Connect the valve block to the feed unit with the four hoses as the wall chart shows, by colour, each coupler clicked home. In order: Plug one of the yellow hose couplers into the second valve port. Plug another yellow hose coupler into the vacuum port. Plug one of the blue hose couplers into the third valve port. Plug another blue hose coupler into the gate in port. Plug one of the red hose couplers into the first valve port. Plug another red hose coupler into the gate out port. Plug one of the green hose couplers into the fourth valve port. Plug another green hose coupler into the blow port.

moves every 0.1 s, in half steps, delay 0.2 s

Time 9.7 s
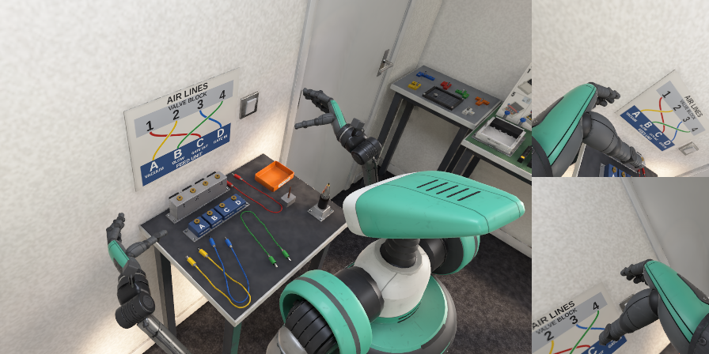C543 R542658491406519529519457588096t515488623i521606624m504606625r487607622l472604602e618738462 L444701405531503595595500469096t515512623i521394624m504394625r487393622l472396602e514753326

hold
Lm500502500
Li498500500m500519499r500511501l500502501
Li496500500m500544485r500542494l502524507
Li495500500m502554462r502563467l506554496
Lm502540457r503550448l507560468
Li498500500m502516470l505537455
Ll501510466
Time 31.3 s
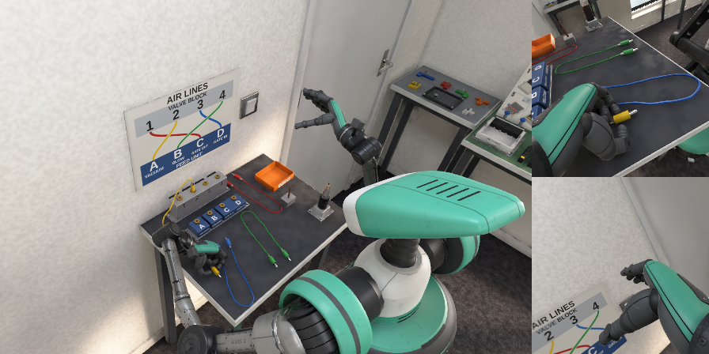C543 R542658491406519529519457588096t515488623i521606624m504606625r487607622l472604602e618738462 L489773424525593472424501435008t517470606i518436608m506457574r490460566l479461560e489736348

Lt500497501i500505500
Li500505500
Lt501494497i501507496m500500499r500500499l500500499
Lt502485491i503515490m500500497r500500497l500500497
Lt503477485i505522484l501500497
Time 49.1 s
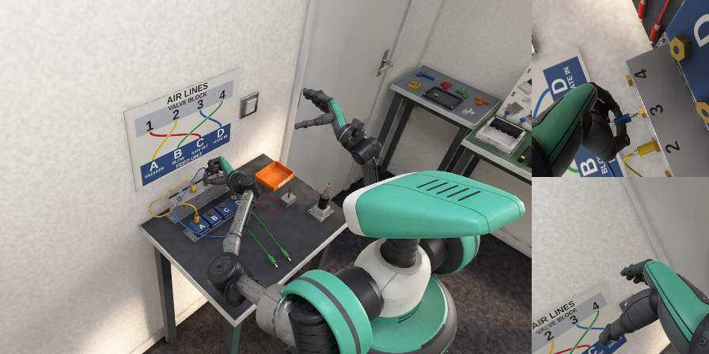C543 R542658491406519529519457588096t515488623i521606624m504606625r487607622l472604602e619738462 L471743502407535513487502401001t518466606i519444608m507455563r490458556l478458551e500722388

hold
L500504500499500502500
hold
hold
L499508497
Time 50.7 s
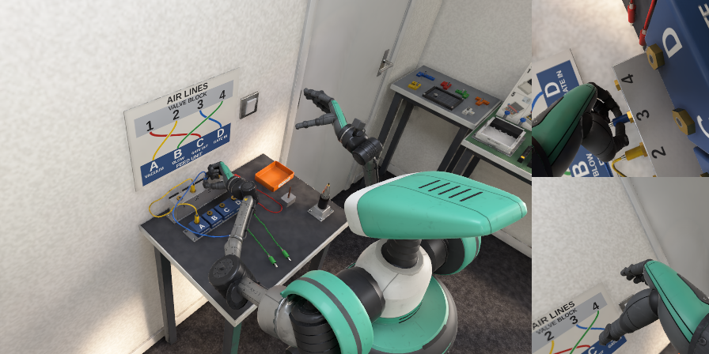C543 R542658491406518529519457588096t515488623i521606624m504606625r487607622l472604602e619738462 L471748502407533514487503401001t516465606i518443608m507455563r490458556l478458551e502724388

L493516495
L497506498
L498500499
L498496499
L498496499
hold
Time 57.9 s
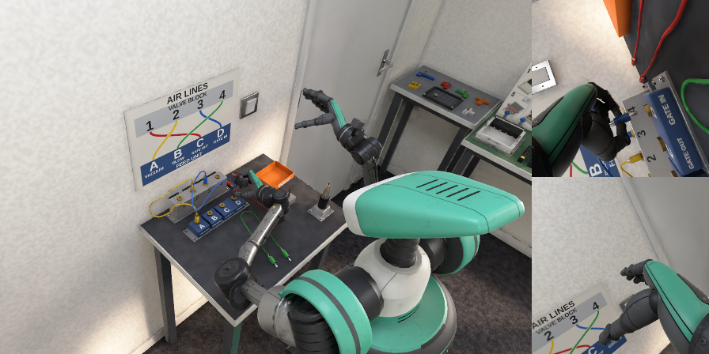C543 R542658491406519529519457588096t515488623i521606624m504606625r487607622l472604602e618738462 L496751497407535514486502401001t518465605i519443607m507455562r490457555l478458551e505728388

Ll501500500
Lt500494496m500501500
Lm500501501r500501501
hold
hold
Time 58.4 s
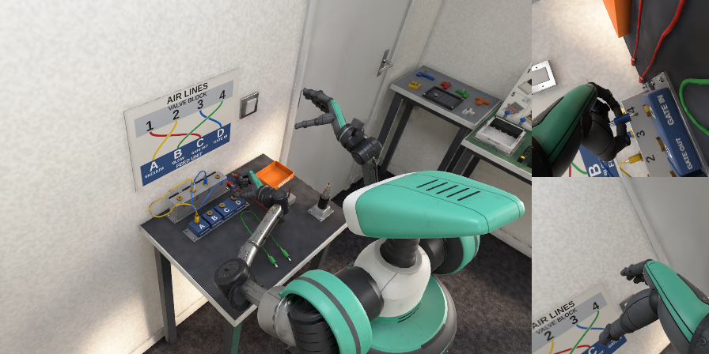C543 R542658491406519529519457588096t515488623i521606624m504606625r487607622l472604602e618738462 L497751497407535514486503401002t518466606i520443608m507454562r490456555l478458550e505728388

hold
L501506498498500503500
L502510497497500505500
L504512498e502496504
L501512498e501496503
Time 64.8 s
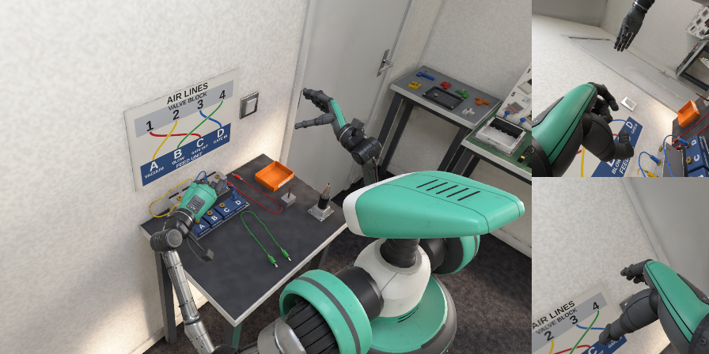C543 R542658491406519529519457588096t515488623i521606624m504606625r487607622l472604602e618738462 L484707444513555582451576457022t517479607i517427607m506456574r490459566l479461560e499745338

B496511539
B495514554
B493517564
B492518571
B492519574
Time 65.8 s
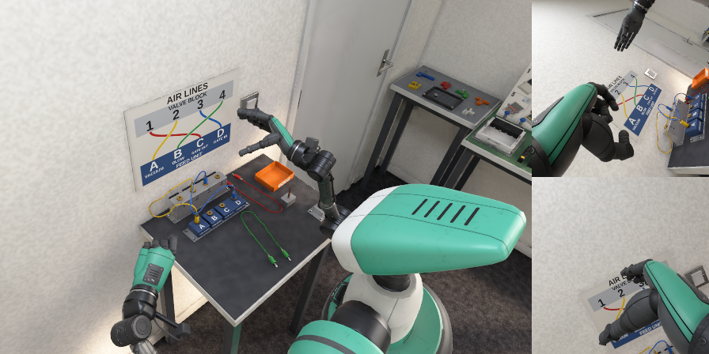C543 R498658453402519496488457589096t515488623i521606624m504606625r487607622l472604602e580738452 L459707389484555582469576443022t517479607i517427607m506456574r490459566l479461560e510745295

hold
hold
hold
hold
hold
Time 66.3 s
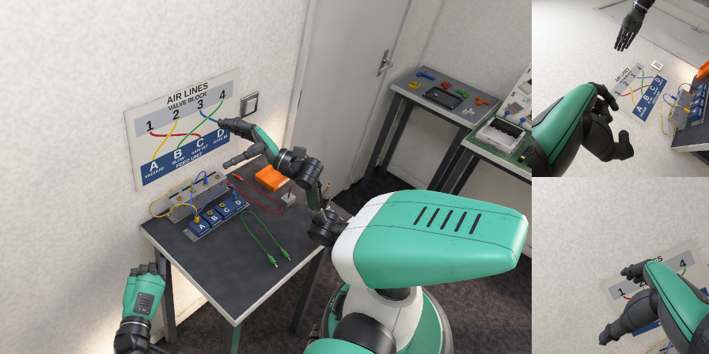C543 R490658443403519488481457588096t515488623i521606624m504606625r487607622l472604602e571738448 L457707375478555580473576440022t517479607i517427607m506456574r490459566l479461560e515746286

hold
hold
hold
Rm500499500
Ri498500500m500488501r500494501l500499500
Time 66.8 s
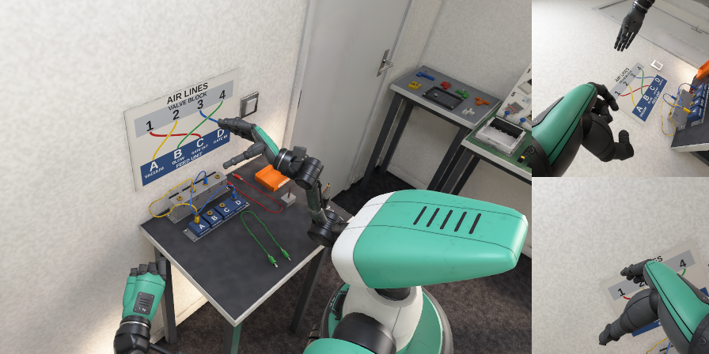C543 R490658443403519488481457588096t515488623i521606624m504606625r487607622l472604602e572738448 L457707375478555580473576440022t517479607i517427607m506456574r490459566l479461560e514745286

Ri496500500m500457488r500467498l502482507
Ri495500500m502443464r502439474l505451500
Rm502458455r502446453l507438474
Ri498500500m502482467r504472453l505458454
Rr502494474l503487462
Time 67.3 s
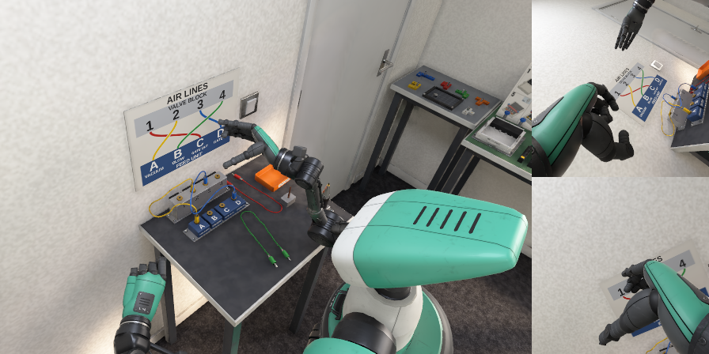C543 R490658443403519488481457588081t515488623i517606624m504562611r486568617l473581609e572738448 L457707375478555580473576440022t517479607i517427607m506456574r490459566l479461560e514745286

Rm500498493r500499492l501500483
Rr500500494l501500494
R502510508498502499500t500505501i500495501m500500497l500500496 L500508500
R504530529498504496500t500510502i500490502 L498526499
R507552553494508491500t500512501i500488501 L498548499
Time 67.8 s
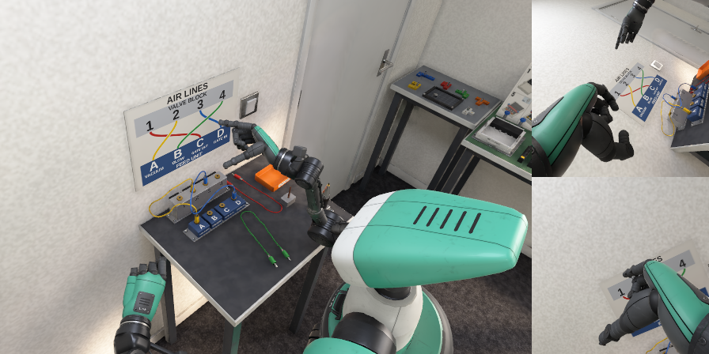C543 R490658443403519488481457588072t515488623i515605624m506544576r490540570l479539563e572738448 L457707375478555580473576440022t517479607i517427607m506456574r490459566l479461560e514745286

R509570569492514487500t500511499i500487495 L497568501497502501500
R510580577490520483500t500510494i500489491 L496574499
R510584582486522481500t499511488i500489484e547520498 L496566499
R509584583484524477500t501511484i501489487e536512500 L497548498
R507584582484528474500t501510488i501490492e523506501 L498528499
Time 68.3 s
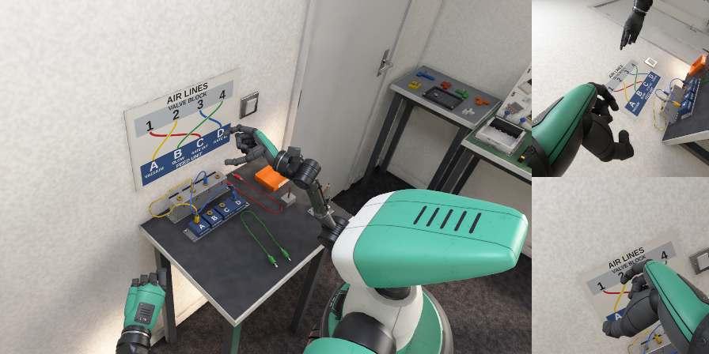C543 R491670454403525494485462591048t515503624i515587623m506544575r490540566l478539559e582744447 L456717375478556580473575440022t517479607i517427607m506456574r490459566l479461560e520749286

R510584582482530473500t500505493i500497497e512502501 L498514499
R508584581481532470500t500503498i500498500e503500502
R507584582480532469500t500503499e494496505
R507582582480532469500t501504499i501495499m500500499e487490508
R509584583480534469500t500501500i500499500 L500500500
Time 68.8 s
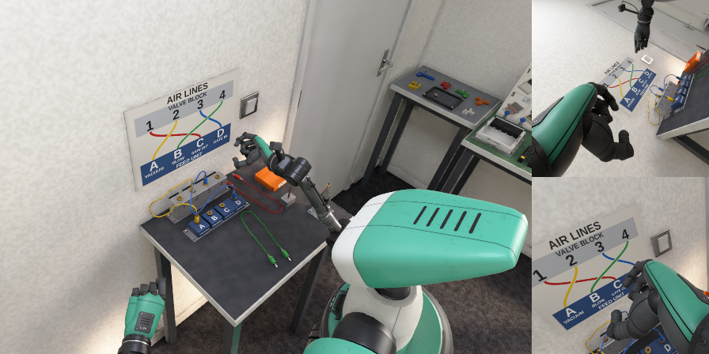C543 R494695478413547512502480598026t516518607i516574607m506544575r490540566l478539559e588746447 L455727375478556580473575440022t517479607i517427607m506456574r490459566l479461560e523751287

R507582582480534469500t500502500i500497499
R506582584480532469500t500501500i500502500
R506582584481532470500m500500501
R506584584483530472500
R506586584482530473500e472472517
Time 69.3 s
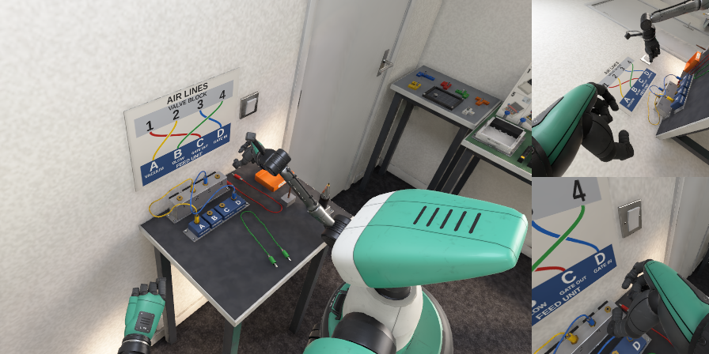C543 R497718500433571523527494596021t516522606i517571607m506544574r490540566l478539559e584744449 L455727375478556580473575440022t517479607i517427607m506456574r490459566l479461560e523751287

R506586584484528474500
R505586581487524477500
R505592571487522479500
R504600558490518483500
R502598540492514487500
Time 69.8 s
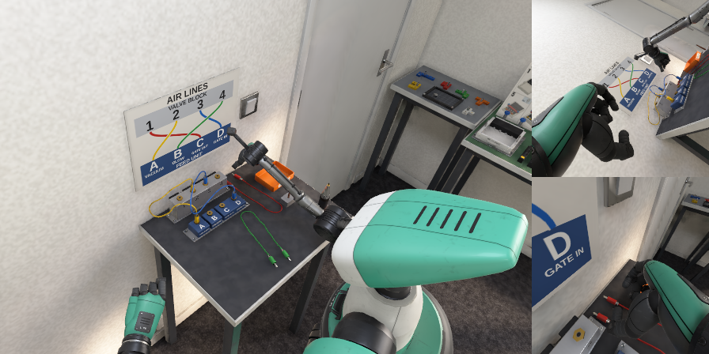C543 R499738519456587524547500588022t516522606i517573607m506544575r490540566l478539559e576737453 L455727375478556580473575440022t517479607i517427607m506456574r490459566l479461560e523751287

R501588523496508492500
R499562509499504497500
R499532502
hold
hold
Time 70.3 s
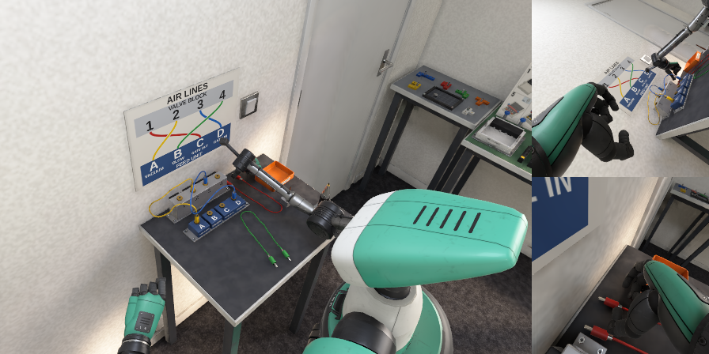C543 R501763531470593521558500581022t516522606i517573607m506544575r490540566l478539559e571734452 L455727375478556580473575440022t517479607i517427607m506456574r490459566l479461560e523751287

hold
R500500500
R500506500t501505500i500496500
R496518502
R495526504501502503500i500496500
R495528504i500496500
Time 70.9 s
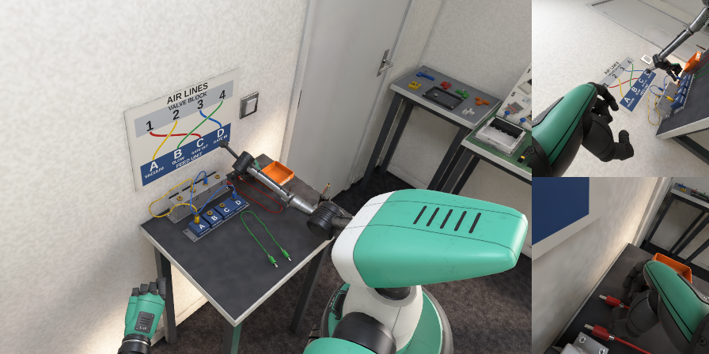C543 R500765531470593522558500581020t517523606i517572607m506544575r490540566l478539559e571734452 L455727375478556580473575440022t517479607i517427607m506456574r490459566l479461560e523751287

R499526502i501496500
R500520500t500501500i501496500
R500514500t500503500i500496500
R500506500t500503500i500496500
Rt500503500i500496500
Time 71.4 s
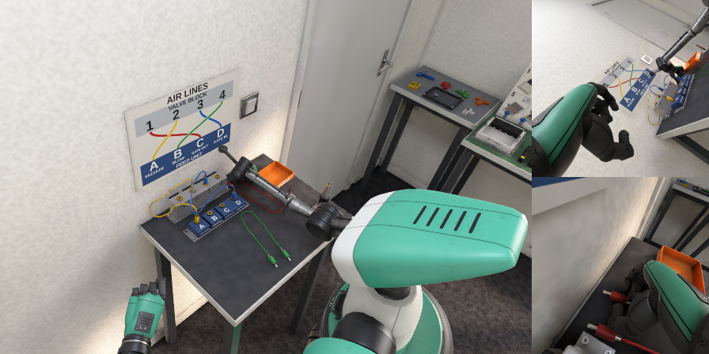C543 R499771531469592522559501581012t517527606i518566607m506544575r490540566l478539559e570735451 L455727375478556580473575440022t517479607i517427607m506456574r490459566l479461560e523751287

Rt500503500i500495500
Rt500503500i500495500
Rt500503500i500495500
Rt500503500i500498500
Rt501505497i501494496m500500499r500500499
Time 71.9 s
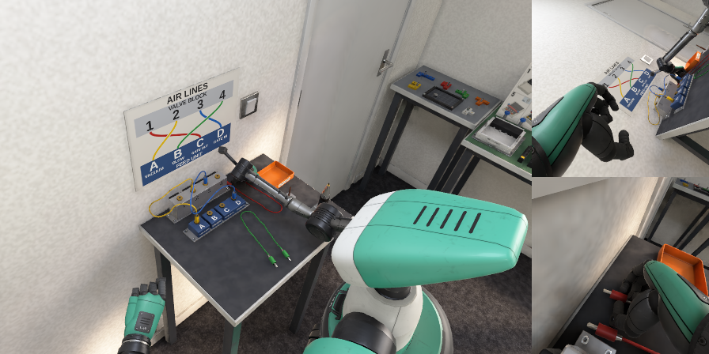C543 R499772531469592522559501581005t517532606i518559608m506544574r490540566l478539559e570735451 L455727375478556580473575440022t517479607i517427607m506456574r490459566l479461560e523751287

Rt502514492i503486491m500500497r500500497l501500497
R501490498t503520487i505480486
R505468493m500500497r500500497
R507436483t502521488i504480487m500500497r500500497l501501498e513502509
R509404472m500500497l501501498
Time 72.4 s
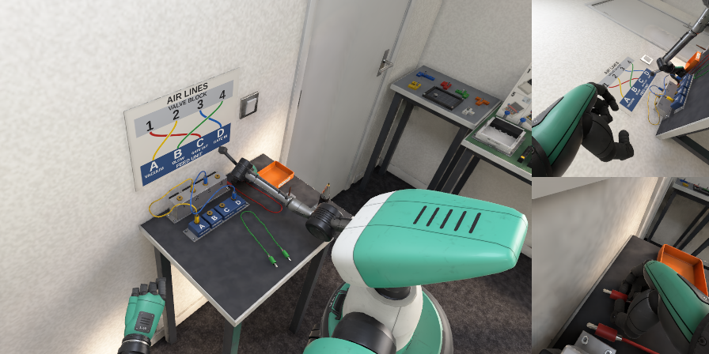C543 R499772531469592522559501581001t518535605i519557607m506544572r490540563l479539557e570735451 L455727375478556580473575440022t517479607i517427607m506456574r490459566l479461560e523751287

R509382462502496497500t502520488m500500497r500500497l500500498
R505372457503492492500m500500497l500500498
R503372453506486485500m500500497r500501497l500500498
R503372453510480478500
R502374451514474473500m500500497l500501498
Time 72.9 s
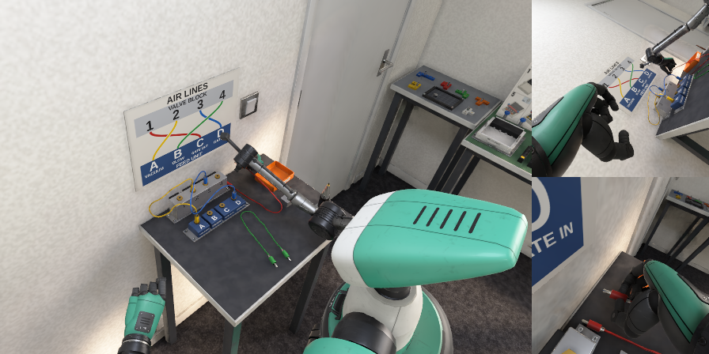C543 R501748524470592523557498582000t518535606i519557608m506544567r490540559l479540554e572734453 L455727375478556580473575440022t517479607i517427607m506456574r490459566l479461560e522751287

R502372448517468468500e491458528
R502372448518466464500m500501498r499501499e489450531
R500374447520462460500e483450522
R498376446521458459500e465466498
R500374444523456455500r500501499l500501499e455474481
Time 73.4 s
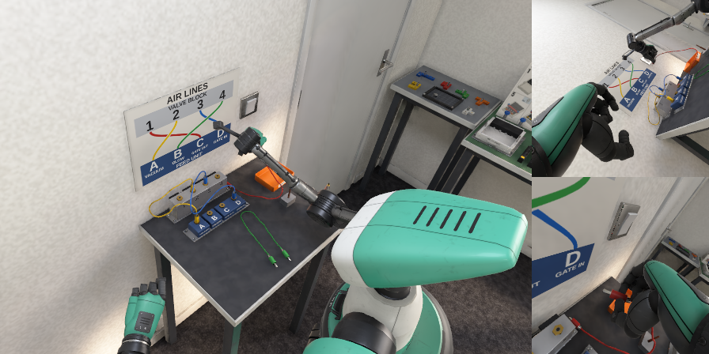C543 R503716512486594530533476591000t518535606i519557608m506544563r490541557l478541552e569725459 L455727375478556580473575440022t517479607i517427607m506456574r490459566l479461560e522751287

R502380441524456454500e453474480
R503382439524456454500e459466486
R504388437524456454500e464462490
R505388436524454454500e465458488
R506392431524454454500e462460481
